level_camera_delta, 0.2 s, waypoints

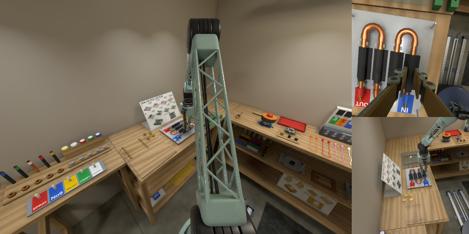R 97 681 893, 0 100 0, 70 0 -71, 19. Base. Camera 759, 0 53 85, 100 0 0

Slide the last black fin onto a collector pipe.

R500514500500500500481
